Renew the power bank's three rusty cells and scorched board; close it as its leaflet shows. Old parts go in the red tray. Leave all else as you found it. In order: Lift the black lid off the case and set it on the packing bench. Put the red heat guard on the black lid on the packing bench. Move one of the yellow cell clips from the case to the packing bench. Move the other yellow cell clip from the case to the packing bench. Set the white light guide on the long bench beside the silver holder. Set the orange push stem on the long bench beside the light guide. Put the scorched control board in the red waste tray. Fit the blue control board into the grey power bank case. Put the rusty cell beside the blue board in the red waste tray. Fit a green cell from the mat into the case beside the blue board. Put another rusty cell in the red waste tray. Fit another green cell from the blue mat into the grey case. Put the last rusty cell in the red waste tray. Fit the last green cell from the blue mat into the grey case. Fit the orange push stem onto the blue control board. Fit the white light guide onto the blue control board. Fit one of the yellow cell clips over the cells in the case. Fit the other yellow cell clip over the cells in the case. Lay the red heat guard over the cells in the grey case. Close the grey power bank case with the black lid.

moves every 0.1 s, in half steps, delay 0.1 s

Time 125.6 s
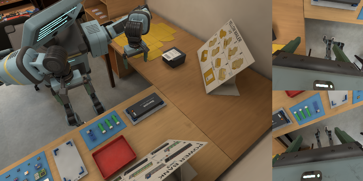C550 R430645362501600500411501455110e354609361 L494660432500600499411499455110e507624506

hold
B502502501
B506506505
B512513510
B518520515
B523526520
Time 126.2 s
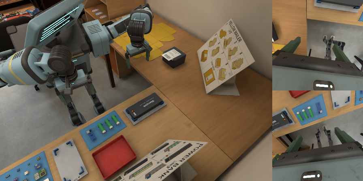C550 R436645362501600500412501453110e359609360 L499660433500600499412500453110e510624507

B527530523
B530533525
B532535527
B533536528
B532535527
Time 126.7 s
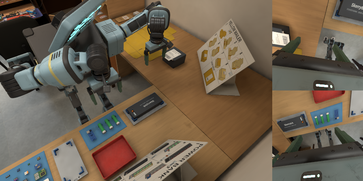C550 R469645363501600500416501445110e390609355 L525660440500600499417499445110e527624514

B530533526
B527530523
B523526520
B518520516
B513514511
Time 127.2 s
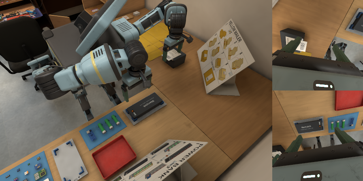C550 R499645367500600500421500438110e423609352 L549660448499600499422499438110e545624523

B507507506
hold
hold
hold
hold
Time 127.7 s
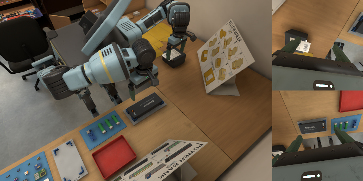C550 R504645368501600500422501437110e431609351 L552660450500600499423499437110e549624525

hold
hold
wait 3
L500500502500498500500
L500502502498494502500
L503504504496492503500
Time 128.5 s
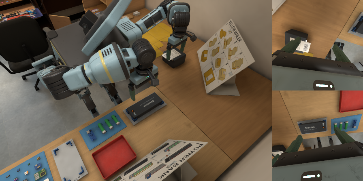C550 R504645368501600500422501437110e431609351 L552660450500600499423499436110e549624525

L503504504496490503500e497508510
L503504506496486503500
L503504506495484505500e496512515
L503508506493482507500
L503508506493480507500e496518515
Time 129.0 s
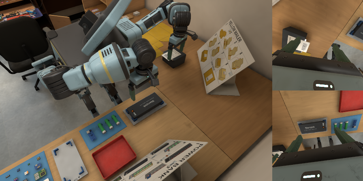C550 R504645368501600500422501437110e431609351 L553661451497600495431494428110e549627528

L501510506493478507500e494518517
L500510502491476507500e496526517
L500512500491476509500e500530512
L498514498492476513500e500532512
L497514494492474513500e501534510
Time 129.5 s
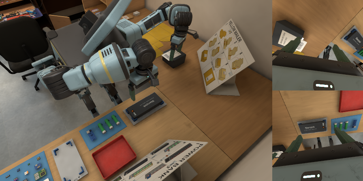C550 R504645368501600500422501437110e431609351 L553664452491599486448484416110e548634532

L495514491490474515500e501538510
L492514487490474515500e504538501
L490514483492476517500e506540501
L487514478492476519500e509542495
Re500500502 L484514472492476519500e511542488
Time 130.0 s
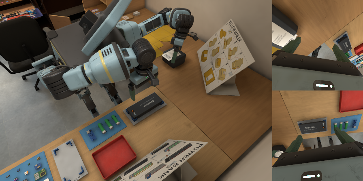C550 R504645368501600500422501437110e431609351 L552667450482595475472470409110e549644534

L482514468493478521500e512542484
L477508463493480521500e515540478
L474506459495480521500e516536472
L470504454497482521500e519532463
L467502452499486520500e521528459
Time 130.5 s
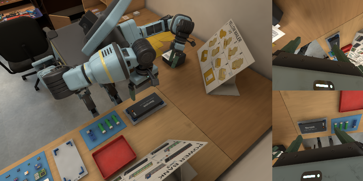C550 R504645368501600500422501437110e431608352 L546670441470589464498462408110e552655529

L463498450501488520500e521520459
L461494451502488518500e520516457
L457494451504488518500e520508453
L455492452506490515500e521504445
L453490454508492513500e521498443
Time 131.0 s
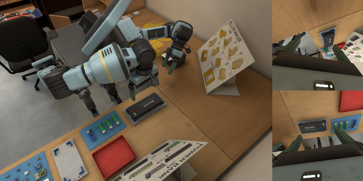C550 R504645368501600500422501437110e431608352 L536670428459583462516465408110e558660517

L452490456510492511500e519490443
L452488460511492509500e515478449
L453488464513492506500e513472450
L453490466513492504500e511470448
L454492470514492500500e511470448
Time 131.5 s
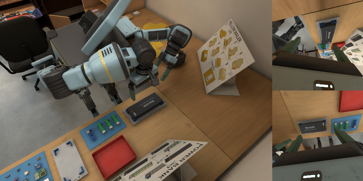C550 R504645368501600500422501437110e430608352 L524667416454582467526477406110e563656502

L456492474514492498500e507462451
L461494479514490498500e502458455
L465494480514490496500e501454460
L468500484513490494500e499456462
Re500500502 L472500488513488492500e495456466
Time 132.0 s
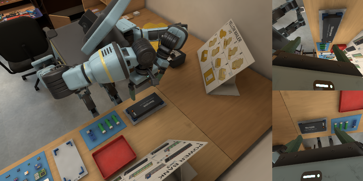C550 R504645368501600500422501437110e430608352 L512665409458587474534489407110e564646489

L476498489513488492500e494454469
L481500492513488492500e492458471
L485500492511488490500e491454479
L487502494509488491500e490456483
L490502497509488491500e490462485
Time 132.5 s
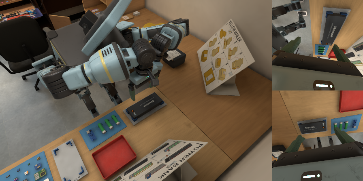C550 R504645368501600500422501437110e430608352 L506665407467592481544498410110e562634481

L492502497507488491500e490466487
L496502497507488491500e490468489
L498502498505490493500
L498502500505492495500e491476495
L500502500503494496500
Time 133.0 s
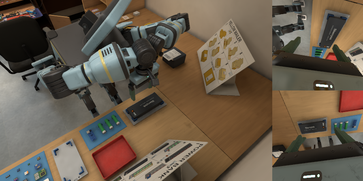C550 R504645368501600500422501437110e430608352 L504666406476596485553500415110e560625477

L500500498501496496500
L500500500502496498500
L500500500502498498500
Le496490501
hold
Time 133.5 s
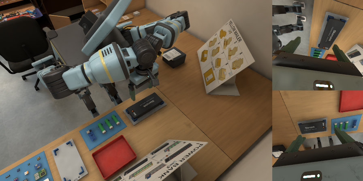C550 R504645368501600500422501437110e430608352 L504666406479597486557500418110e559622476

hold
hold
R500498500502500498470
R500498502505500493500
R497498504510502487500
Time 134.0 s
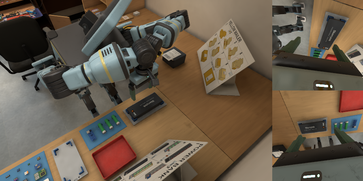C550 R504645368501600501422501437100e430608351 L504666406480597486557500418110e558621477

R493502505515504480500
R485512506519504475500
R477522507521502473500
R469534510522502471500
R465548511524504471500 L500500498500500500482
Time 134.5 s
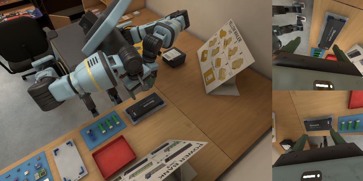C550 R501647369520597514424524440080e418613340 L504666406480597486557500418110e558621477

R463562511524504471500 L501498490
R465572511522502471500 L501498480
R469582510522502471500 L503510459
R475588507523504473500e425578470 L504528439
R483586506519502477500 L505552429
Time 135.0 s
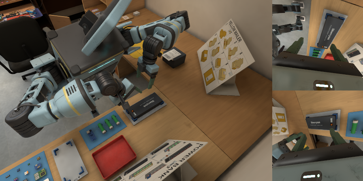C550 R492665372546583532433556451080e396631326 L505666401480597486557500418092e558621473

R491574505515502480500 L503570433
R499552504510502487500 L504574451498500500500e498528458
R500532502505500493500 L502572469e500528472
R500514502 L500554486e502522486
R498506500502500500500 L501534496e503516496
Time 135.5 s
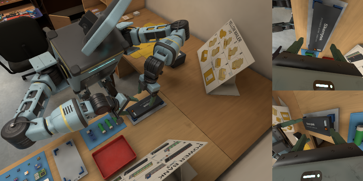C550 R490682373559570540442571460080e386645322 L505683386480597486556500417092e557628459

L500514500e502506500
L500504500e500500500
hold
hold
R504510501 L502512500500500502500
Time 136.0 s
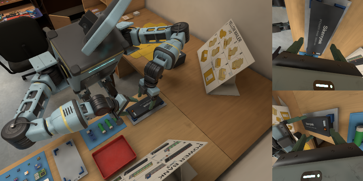C550 R490682373559570541443572461080e385646322 L506688385480597486557500418092e557630458

R506522503498502498500 L502526498
R508536503 L502532498
R509542505 L500530500
R515530508 L500518500
R520514511 L500506500
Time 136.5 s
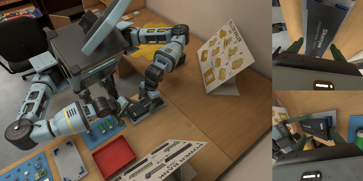C550 R491689374560570540443572460080e387649322 L506694385479597486557500418092e558633458

R520504515 L500500500500500500500
R525506519
L504500501
hold
hold
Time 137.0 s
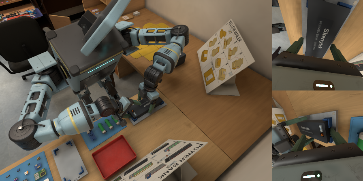C550 R493691374557573538440569459082e391649323 L505695385479597486557501418092e557633457

R522504517
hold
hold
L506502503
L508502503
L508502503
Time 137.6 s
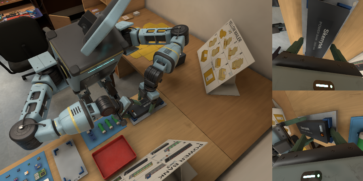C550 R493691375557573537439568459082e392648323 L505695385479597486557500418092e558633458

hold
hold
L504500501500500500470
hold
hold
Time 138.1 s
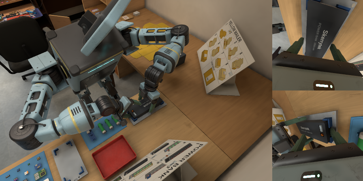C550 R493691375557574537439568459082e392648323 L506695385479597486557501418084e558633458

L504502501
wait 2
L504494501
L504488501
L504480501
L504474501
L504472501
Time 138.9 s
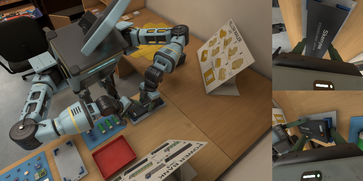C550 R493691375556574537439568459082e392648323 L506695385479597487557501418073e558633458

hold
hold
hold
hold
hold
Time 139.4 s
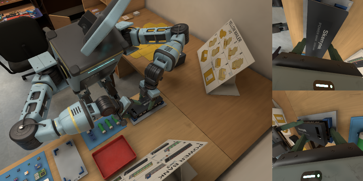C550 R493691375557574537439568459082e392648323 L506691385479597486557500418073e557632458

L504504503
hold
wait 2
R516502514 L506494503
R509500509 L513488506
R505498505 L529488518
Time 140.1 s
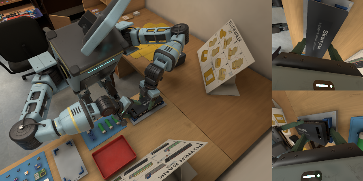C550 R493691374557573538439568459082e392648323 L506691385479597486557501418073e558632459

R500496502 L545494532
R500496502 L565496546e520504570
L580498554e519510582
L586498557e515514585
L587502559e511516583
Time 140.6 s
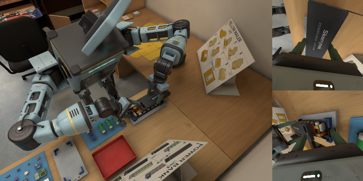C550 R492691374559571539442571460080e389650322 L520689395479597485557500418073e562633473

L587504559502500500500e507516582
L587508561e502518576
R502498502502500498500 L587514561
L584518557
L573526549
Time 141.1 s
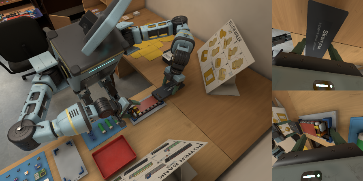C550 R492691374560570540442571460080e389650322 L543690411479597486557501418073e563638495

L558532539
L533532524
L513526510
L504514501
L502504500
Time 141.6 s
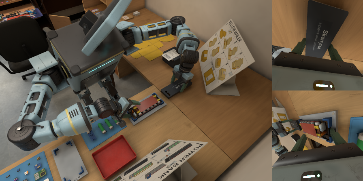C550 R492691374560570540442572460080e388651322 L556698419479597486557501418073e562643503

hold
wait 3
L498498498
L496498497
hold
hold
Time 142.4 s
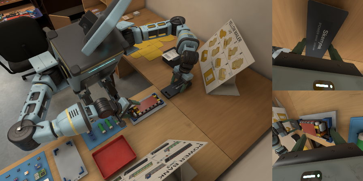C550 R492691374560570540442572460080e388651322 L555698419479597486557501418073e562644503

hold
L500510502500498502500
L500520502
L500516500
L500506500500500500519
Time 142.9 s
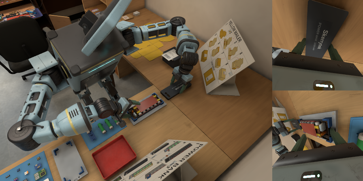C550 R492691374560570540442572460080e388651322 L555701419478597486557501418073e562644503

hold
hold
hold
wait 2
L500488500
L498476498
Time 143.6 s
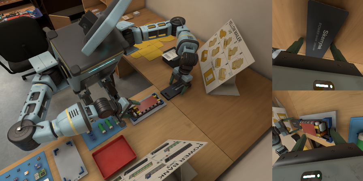C550 R492691374560570540442572461080e388651322 L555701419478597486557501418092e562644503

L491462493e499480492
L480452487
L458452471
L435462454500500500478
L420472444
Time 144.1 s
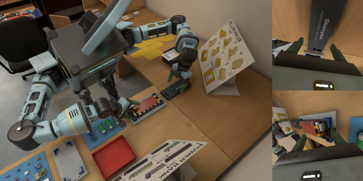C550 R492691374560570540442572460080e388650322 L550691416478597486557501418092e562640500

L413478441e501470429
L411486439e496466422
Re500494500 L411490437
L411496439498500500500
L413500441
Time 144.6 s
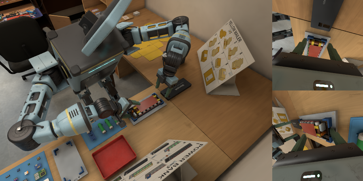C550 R492691374560570540442572461080e388650322 L527686400479597487557501418070e562632480

L420510446
L431514453
L456518470
L478520485
hold
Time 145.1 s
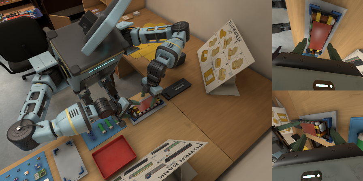C550 R492691374560570540443572460080e388650322 L508688387479597486557501418070e558630461

L498504500
hold
hold
L502506500
L502512500
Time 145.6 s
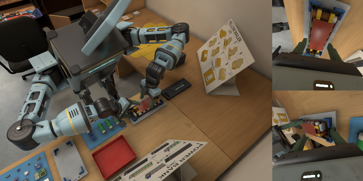C550 R492691374560570540443572460080e388650322 L507690386479597486557501418070e558631460

L502516500
L500516502
L500510502
hold
hold
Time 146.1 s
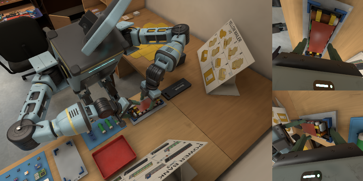C550 R492691374560570540443572460080e388650322 L507693386479597486557501418070e558633459

L500500500500500500481
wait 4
L500500500500500500494
hold
hold
L504490503
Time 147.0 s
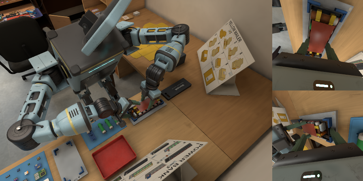C550 R492691374560570540443572460080e388650322 L507693386479597486557501418055e558633459

L511478509
L533474522e509490537
L555476537e514492559
L578482552
L591490560
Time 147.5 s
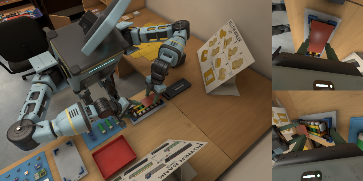C550 R492691374560570540443572460080e388650322 L516687392479597486557501418055e560631467

L593498564
L593504564502500500500
L593508564e502520578
L593512562e498516575
L582520558e496520561
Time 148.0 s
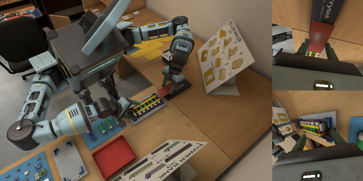C550 R492691374560570540443572460080e388649322 L541688409478597486557501418055e563637491

L569528549e495520551
L546528530
L524524515
hold
L502506502
